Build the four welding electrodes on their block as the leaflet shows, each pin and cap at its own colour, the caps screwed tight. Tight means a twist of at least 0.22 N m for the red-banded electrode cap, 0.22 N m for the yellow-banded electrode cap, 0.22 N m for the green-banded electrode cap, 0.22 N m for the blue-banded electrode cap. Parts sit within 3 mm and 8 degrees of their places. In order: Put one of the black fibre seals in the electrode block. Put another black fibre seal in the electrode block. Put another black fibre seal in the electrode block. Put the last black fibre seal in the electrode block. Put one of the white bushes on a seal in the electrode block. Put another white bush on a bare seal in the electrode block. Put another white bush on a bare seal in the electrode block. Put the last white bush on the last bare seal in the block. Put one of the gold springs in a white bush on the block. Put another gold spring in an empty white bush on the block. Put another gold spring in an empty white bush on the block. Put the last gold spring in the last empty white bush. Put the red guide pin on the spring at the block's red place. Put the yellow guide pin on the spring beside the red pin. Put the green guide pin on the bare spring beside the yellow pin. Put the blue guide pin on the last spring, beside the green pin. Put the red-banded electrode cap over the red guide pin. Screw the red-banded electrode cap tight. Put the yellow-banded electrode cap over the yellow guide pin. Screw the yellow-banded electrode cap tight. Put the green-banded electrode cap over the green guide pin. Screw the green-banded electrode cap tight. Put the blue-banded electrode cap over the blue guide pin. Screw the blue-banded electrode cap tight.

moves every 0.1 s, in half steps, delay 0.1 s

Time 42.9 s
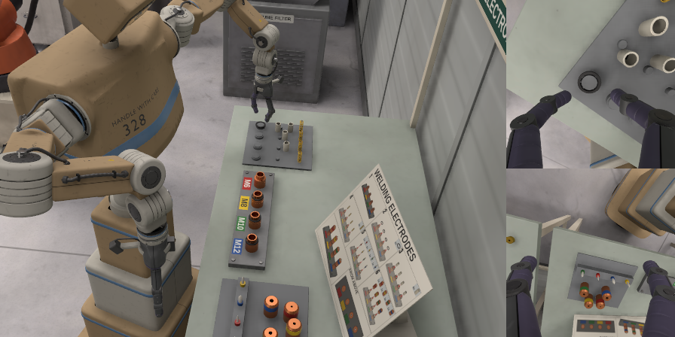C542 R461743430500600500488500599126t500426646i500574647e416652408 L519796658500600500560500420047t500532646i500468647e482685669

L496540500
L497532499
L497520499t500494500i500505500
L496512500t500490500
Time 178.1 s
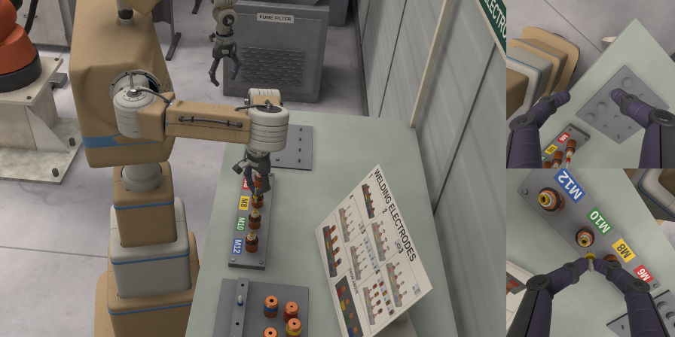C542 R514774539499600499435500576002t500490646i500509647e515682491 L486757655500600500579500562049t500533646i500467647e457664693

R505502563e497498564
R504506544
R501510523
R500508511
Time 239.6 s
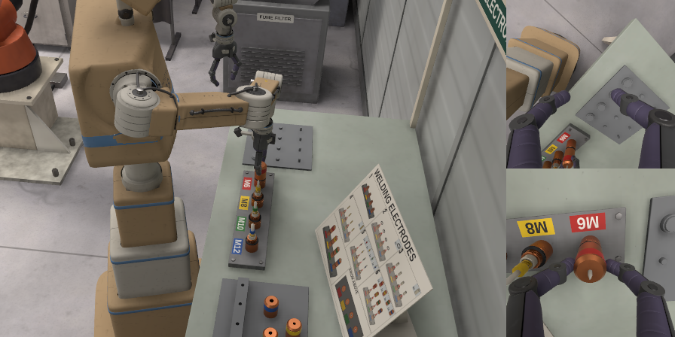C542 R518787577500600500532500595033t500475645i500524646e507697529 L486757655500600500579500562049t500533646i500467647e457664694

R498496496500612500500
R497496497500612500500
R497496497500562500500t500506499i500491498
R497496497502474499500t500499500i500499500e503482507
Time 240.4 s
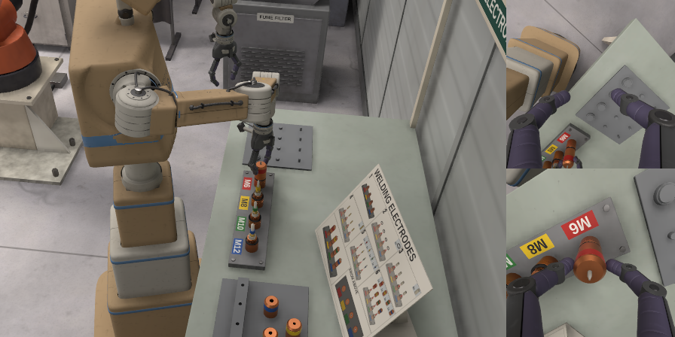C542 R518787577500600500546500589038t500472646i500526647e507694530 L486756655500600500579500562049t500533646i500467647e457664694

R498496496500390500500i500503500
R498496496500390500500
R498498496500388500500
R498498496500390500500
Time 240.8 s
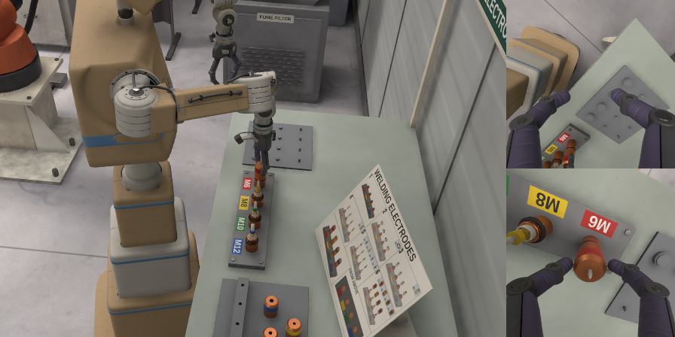C542 R518787577500600500465500594043t500470646i500529647e507689532 L486757655500600500579500562049t500533646i500467647e458664694

R497496497500390500500e496488506
R497496497500390500500e498496505
R498498496500392500500e498500505
R498498496500388500500e498500505
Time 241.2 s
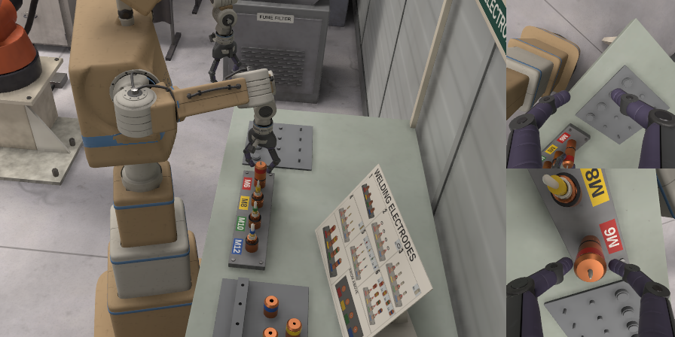C542 R518787577500600500407500538043t500470646i500530647e507686533 L486757655500600500579500562049t500533646i500467647e457664694

R497498497500388500500e498506501
R497496497500390500500t500499500e499504503
R497496497500388500500e499504503
R498496496500386500500e499504503
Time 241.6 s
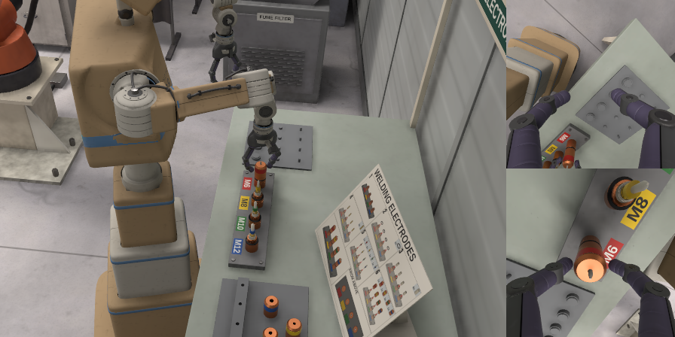C542 R518787577500600500406500467043t500470646i500530647e507686533 L486757655500600500579500562049t500533646i500467647e457664694

R498498496500390500500e497500503
R498498496500390500500e497500503
R497498499502388499500e500500504
R497498499502390499500e500504500
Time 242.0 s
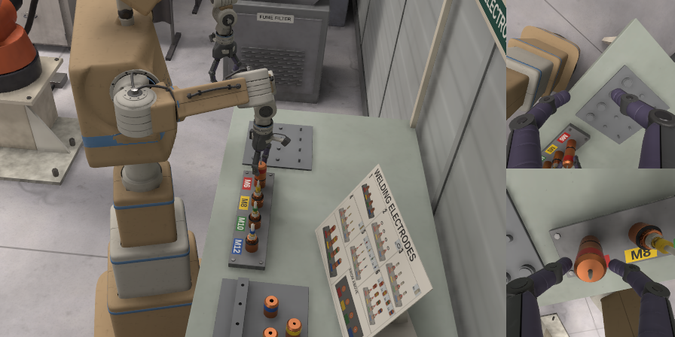C542 R518787577500600500472500404044t500469646i500530647e507686533 L486757655500600500579500562049t500533646i500467647e457664694

R498496496500388500500e499504503
R498498496500388500500e499506503
R498498496500388500500e497500503
R497496497500390500500e499500507
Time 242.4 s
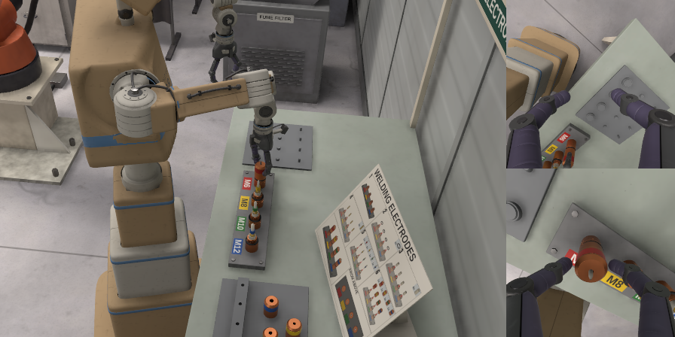C542 R518787577500600500543500410044t500469646i500530647e507686533 L486756655500600500579500562049t500533646i500467647e457664694

R497496499500388500500t500504500i500495500
R497498497500390500500
R498498496500412500500t500504500i500495500
R498496496500456500500t500501500i500499500
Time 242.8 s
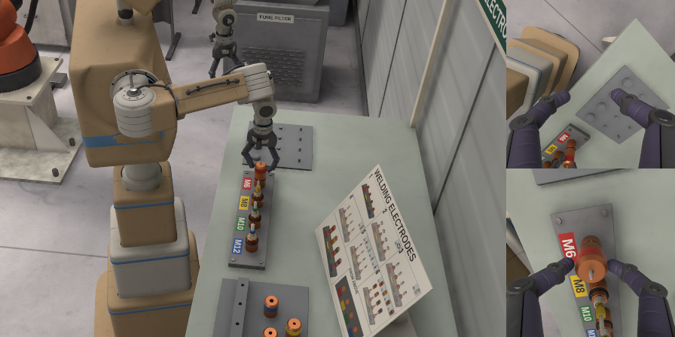C542 R517787577500600500596500471039t500472646i500527647e506684535 L486757655500600500579500562049t500533646i500467647e457664694

Rt500505499i500491498
Rt500513496i500479493
Rt500520493i500469487
R497498497502526499500t500523491i500465483
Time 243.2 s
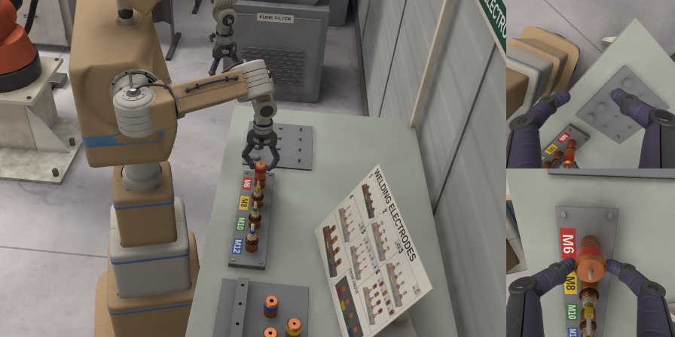C542 R518787577500600499599500490033t500475645i500524646e506682535 L486757655500600500579500562049t500533646i500467647e457664694

R497496499502570499500i500466484
R497496499500600500500t500523491i500465484
R497496497500608500500i500466484
R497496497500610500500t500522492i500466485
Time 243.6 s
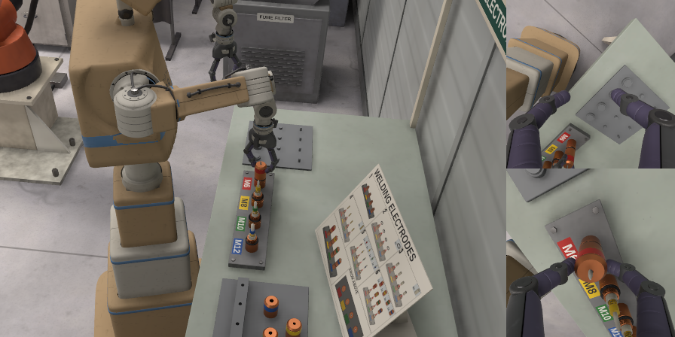C542 R518787577500600500580500440031t500476645i500524646e507685534 L486756655500600500579500562049t500533646i500467647e457664694

R497496499500612500500
R497496497502612499500t500521492i500467486
R497496497502612499500t500520492i500468486
R497496497500612500500t500519493
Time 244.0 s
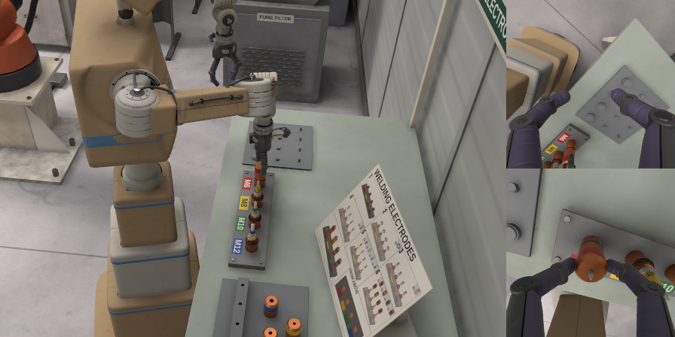C542 R518787577500600500509500400031t500476645i500524646e507691531 L486757655500600500579500562049t500533646i500467647e457664694

R497496497500612500500i500469487
R497496497500612500500i500470487
R497498497500612500500e496516500
R497498497500612500500e497506508
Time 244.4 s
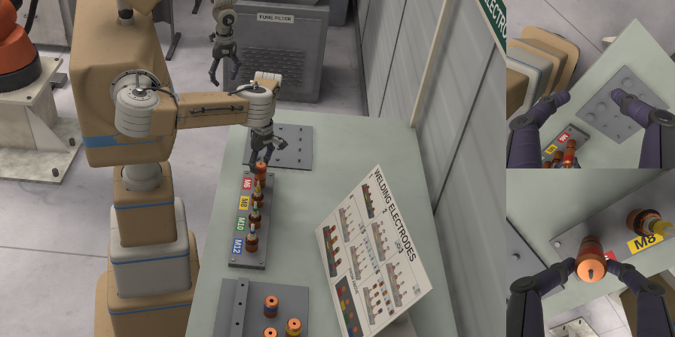C542 R518787577500600500432500427031t500476645i500524646e507696529 L486757655500600500579500562049t500533646i500467647e457664694

R497496497500612500500t500518493i500471488e499496507
R497496497500598500500
R497496497500578500500e498502505
R497496497500562500500e499494507
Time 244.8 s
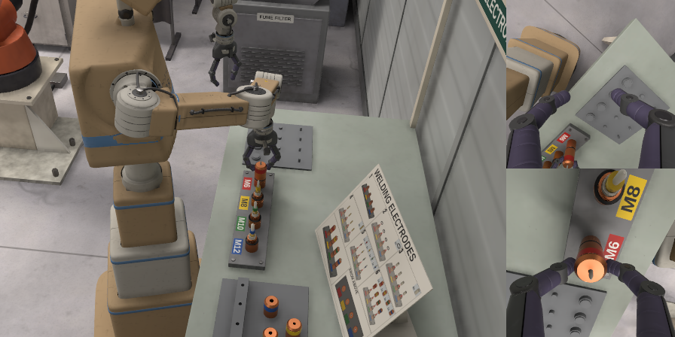C542 R518788577500600500400500494031t500476645i500524646e507697529 L486757655500600500579500562049t500533646i500467647e457664694

R497496499500556500500
R497496499500556500500
R497496497500556500500e497500503
R498498494500548500500i500473489
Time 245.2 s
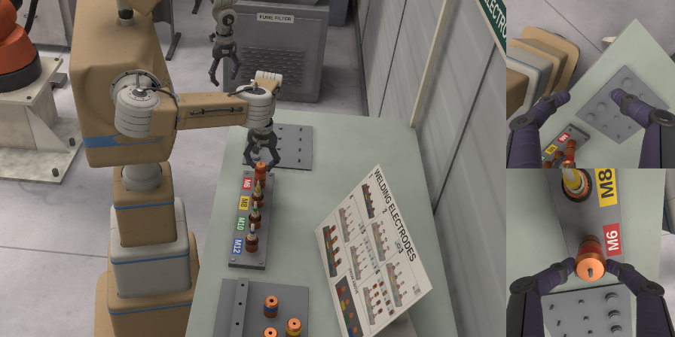C542 R518787577500600500407500536031t500476645i500523646e507697530 L486757655500600500579500562049t500533646i500467647e457664694

R498498496500534500500
R497496497500524500500
R498498496500496500500
hold
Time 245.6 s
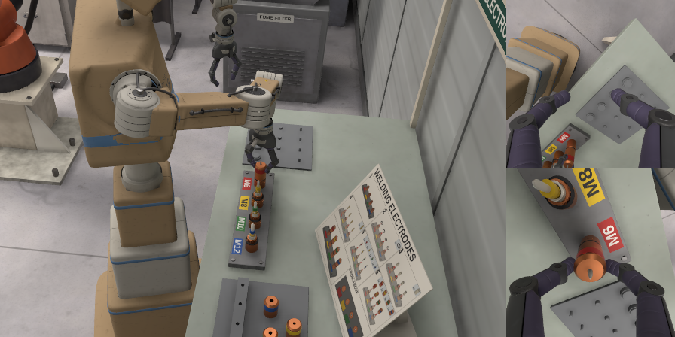C542 R518787577500600500416500555031t500476645i500523646e507697530 L486757655500600500579500562049t500533646i500467647e457664694

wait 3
Rt500514496i500479493
Rt500505499i500493498
Rt500499500i500501500
Rt500497500i500503500
R497498497t500495500i500504500
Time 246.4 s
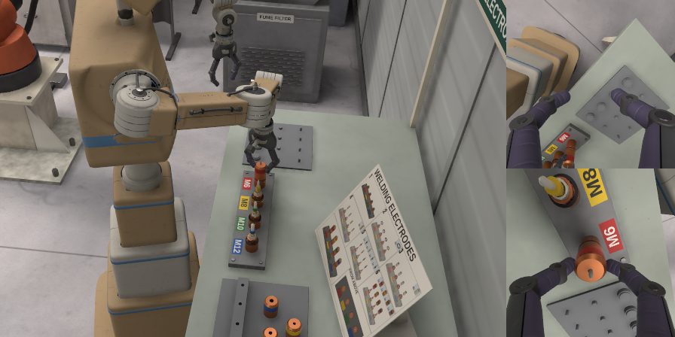C542 R518787577500600500414500550034t500474646i500525646e507697530 L486757655500600500579500562049t500533646i500467647e457664694

Rt500491500i500508500
Rt500494500i500508500
Ri500505500
R498494496
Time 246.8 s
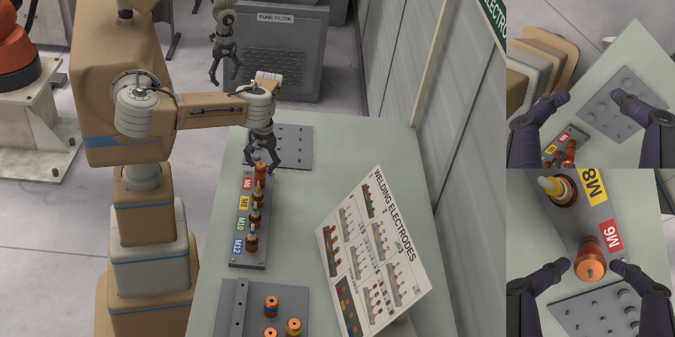C542 R518788577500600500414500551049t500467646i500532646e507697530 L486757655500600500579500562049t500533646i500467647e457664694

R498478496
R498458496t500499500i500501500e507462497
R499436487500492500500e514432492
R502426473500482500500e517414478
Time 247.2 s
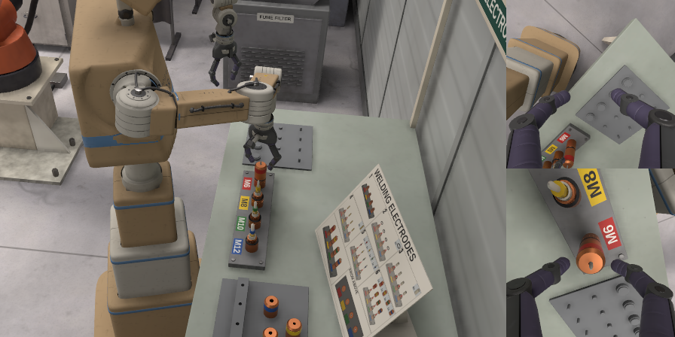C542 R518783577500600500414500551050t500467646i500533646e508693529 L486757655500600500579500562049t500533646i500467647e457664694

R504446444500474500500e523426453
R509474414499468503500e524454429
R512494401499464503500e522474419
R513502399501462502500
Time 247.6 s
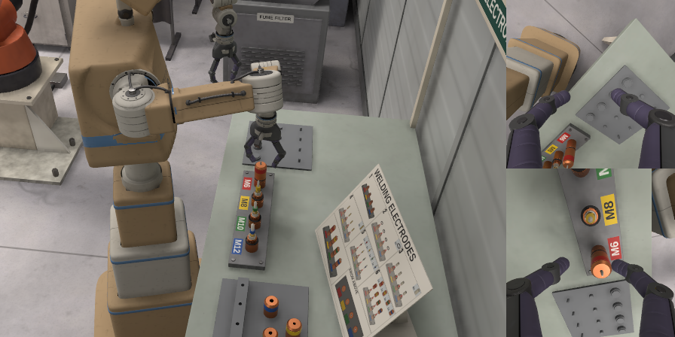C542 R520772564500600500405500531051t500466646i500533646e513678519 L486757655500600500579500562049t500533646i500467647e457664693

R510504402500464500500
R511506404498464501500e507502414
R513506403498462501500
R511508404500464500500
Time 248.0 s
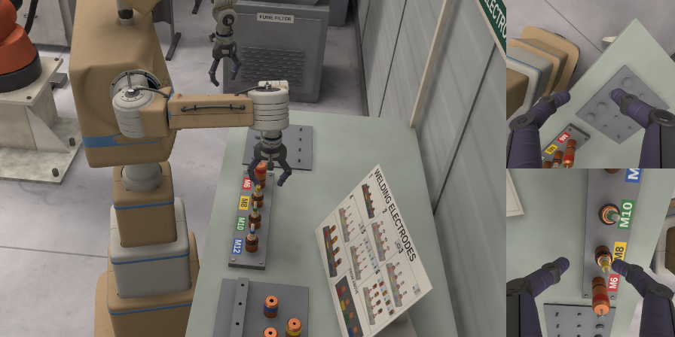C542 R523774543500600500400500503051t500466646i500533646e516676499 L486757655500600500579500562049t500533646i500467647e457664694

R512508401500464500500
R512508401498464501500
R513508403498462501500
R512508406500464500500
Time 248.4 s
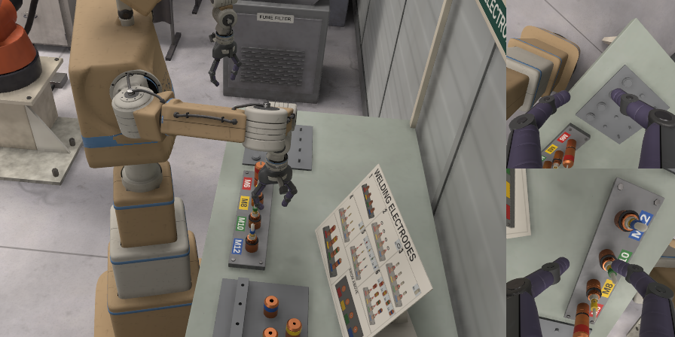C542 R526776522500600500403500476051t500466646i500533646e513676481 L486756654500600500579500562049t500533646i500467647e457664694

R511510404500464500500
R512510406500464500500e469518428
R513508403500462500500e465524428
R511510404499462498500e465518443
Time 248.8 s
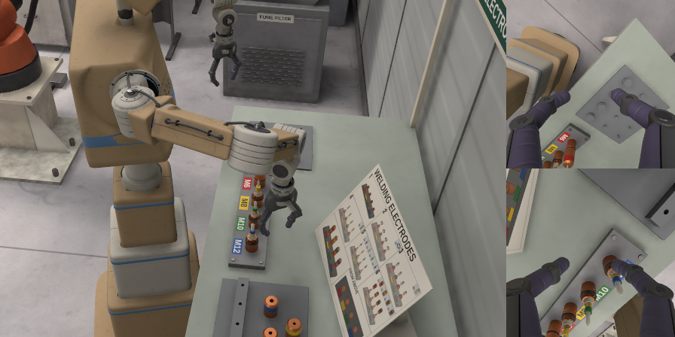C542 R529778504500600501412500453051t500466646i500533646e507677464 L486756654500600500579500562049t500533646i500467647e457664694

R511510404499462498500e466510451
R512508406499462498500
R513508408500464500500
R512508406498464501500e474514470 Le502500499
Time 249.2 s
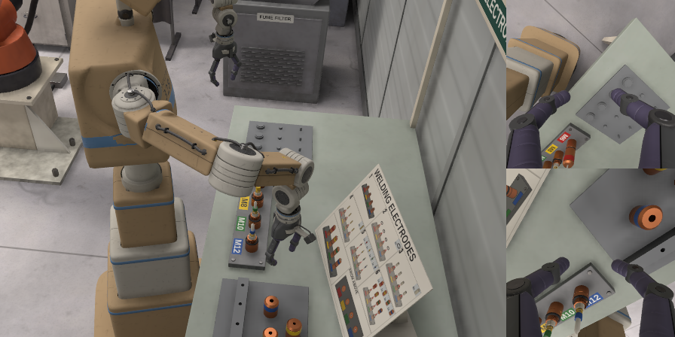C542 R532781480500600501431500428051t500466646i500533646e499680452 L486756654500600500579500562049t500533646i500467647e457664694

R512508406499462498500
R512508406499462498500
R513508408497464499500e490512491
R511508410497464499500
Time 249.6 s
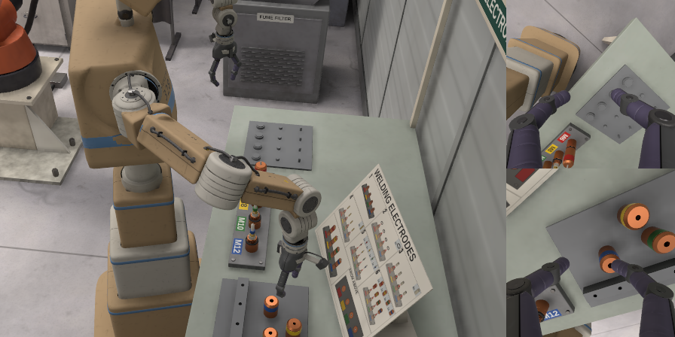C542 R536784459499600501453501412051t500466646i500533646e493682446 L486756654500600500579500562049t500533646i500467647e457664694

R509510420500470500500
R507508440500478500500e505518507
R504506459499486498500
R502506473
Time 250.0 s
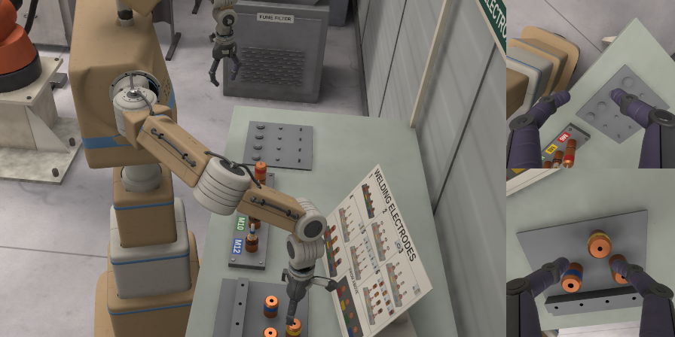C542 R538787443499600501471501404051t500466646i500533646e493685445 L486756654500600500579500562049t500533646i500467647e457664694

R498506486
R498504494
hold
hold
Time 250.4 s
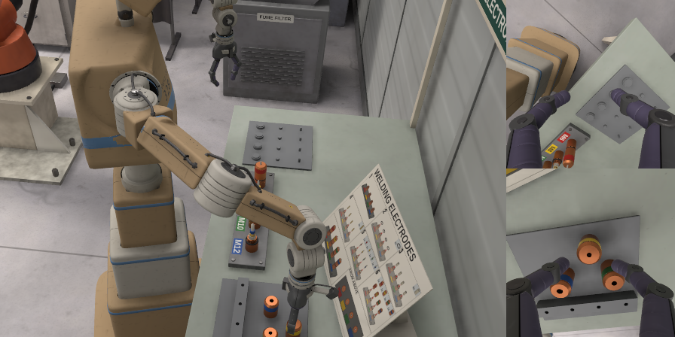C542 R538788440499600501473501404051t500466646i500533646e493687446 L486756654500600500579500562049t500533646i500467647e457664694

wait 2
R497496503
R498496505
hold
R497496503
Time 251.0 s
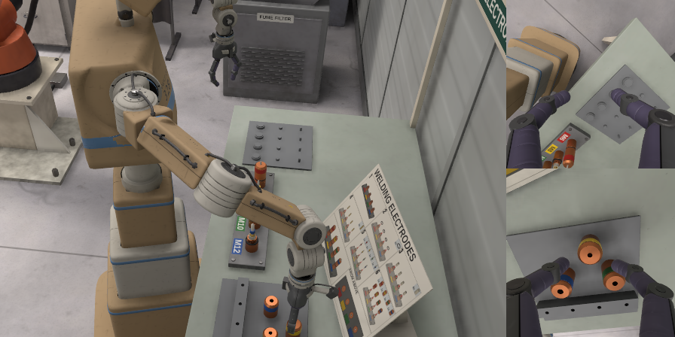C542 R538788441500600501473500404051t500466646i500533646e493687446 L486756654500600500579500562049t500533646i500467647e457664694

hold
hold
R496510502
R497524503497500499500
R497530503
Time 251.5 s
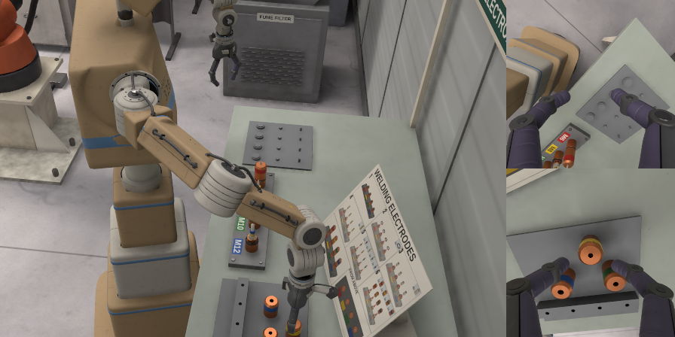C542 R538789441500600501472500404051t500466646i500533646e493688446 L486756654500600500579500562049t500533646i500467647e457664694

R499532503
R496526502
R496518502t500505500i500494500
R496508502t500511500i500489500
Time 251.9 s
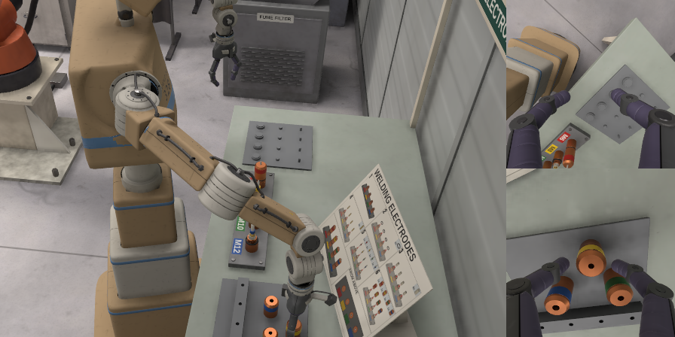C542 R538797441500600500473499404051t500466646i500533646e495692448 L486756654500600500579500562049t500533646i500467647e457664694

R498502501t500502500i500496500
Rt500512497i500481495
Rt500502500i500497500
Rt500513497i500482495
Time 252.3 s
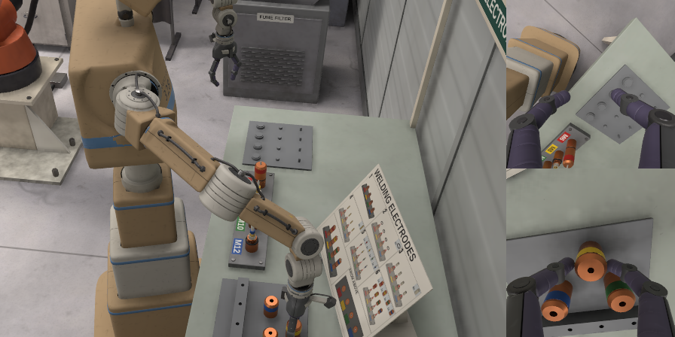C542 R539798441500600500472500404036t500473645i500525646e495693449 L486756654500600500579500562049t500533646i500467647e457664694

Rt500522492i500469486
Rt500529487i500459478
Rt500527488i500462480
R496496502t500526489i500463481
Rt500524490i500465483
R496492502t500523491i500466484
R497476503500496500500i500467485
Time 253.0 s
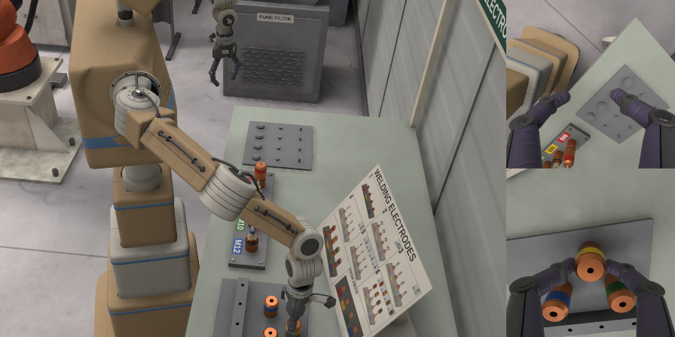C542 R539799441500600499473500404030t500476645i500523646e495693449 L486756654500600500579500562049t500533646i500467647e457664694

R495456509500490500500t500522492
R491436530500478500500
R486426558500468500500
R481434582500464500500i500468486
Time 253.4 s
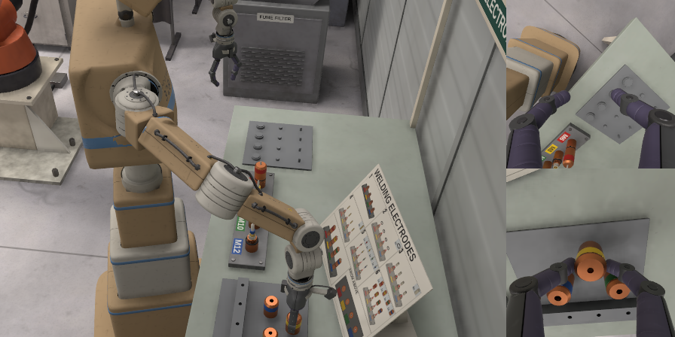C542 R538791443500600499481499402030t500476645i500523646e493688446 L486756654500600500579500562049t500533646i500467647e457664694

R479454594500462500500i500469486
R478466601501462502500t500521492i500469487
R479472603501462502500i500470487
R478474605501462502500
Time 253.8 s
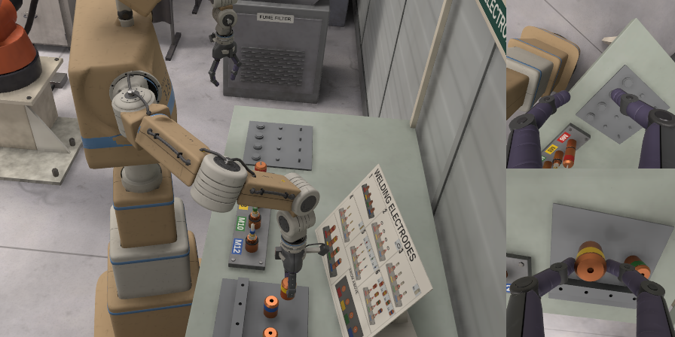C542 R534781462501600499509499400030t500476645i500523646e492681444 L486756654500600500579500562049t500533646i500467647e457664694

R477474603501462502500
R477474603503462501500e537482541
R476476602503462501500
R476476602500462500500t500520493
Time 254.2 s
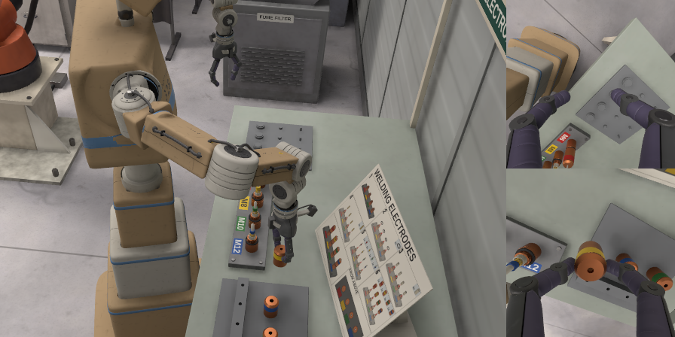C542 R530776485501600499537499407030t500476645i500523646e498679451 L486756654500600500579500562049t500533646i500467647e457664694

R476476602500464500500
R479474603501462502500
R478474601501462502500
R478476601502462499500i500471488
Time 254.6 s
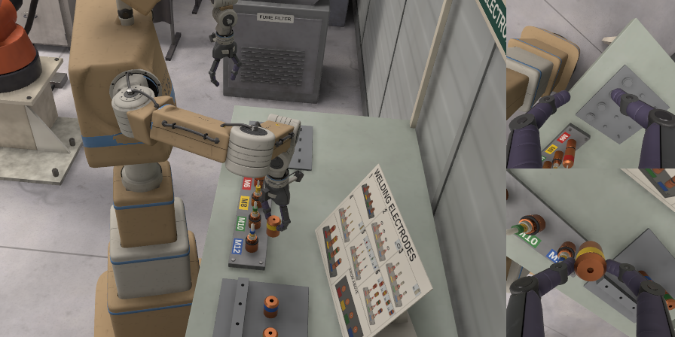C542 R526772504501600499558499419031t500476645i500523646e507676464 L486756654500600500579500562049t500533646i500467647e458664694

R478476601502464499500t500519493i500472488e529482588
R477476599501464502500
R476476602501462502500i500472489
R478480601500464500500
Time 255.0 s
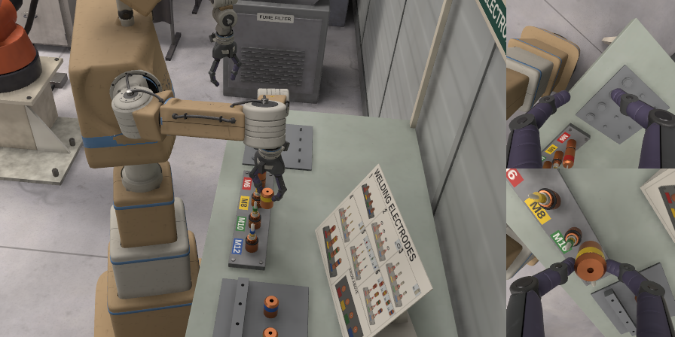C542 R521767529500600500581499442031t500476645i500523646e513672483 L486757654500600500579500562049t500533646i500467647e457664694

R478488596500464500500
R480512585502462499500
R485538565502464499500
R492556536502468499500
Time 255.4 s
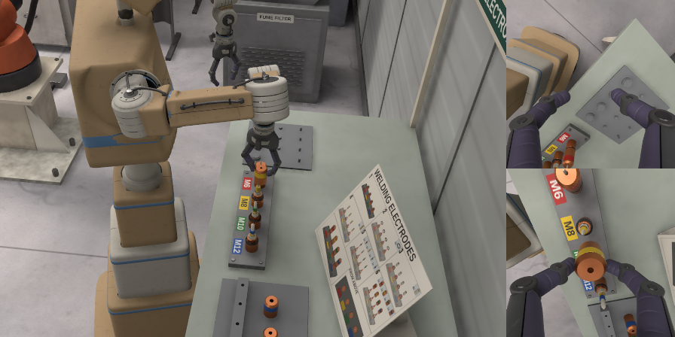C542 R517765548500600499593500463031t500476645i500523646e515672503 L486756655500600500579500562049t500533646i500467647e457664694

R496558511502476499500
R498546496502488499500
R498530494502496499500t500518494i500473489
R497518497
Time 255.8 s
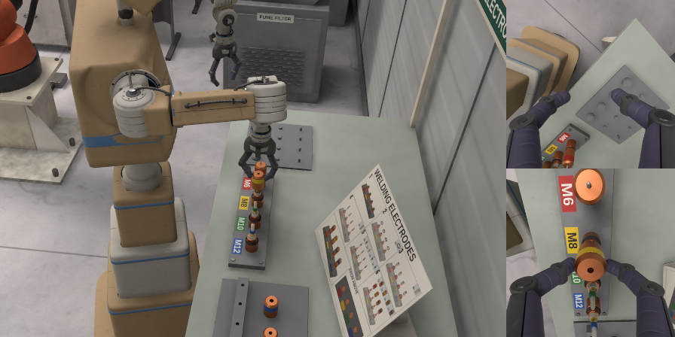C542 R516778555500600500599500484031t500476645i500523646e515680510 L486757655500600500579500562049t500533646i500467647e457664693

R499506498
R499500498
hold
Rt500517494i500474490
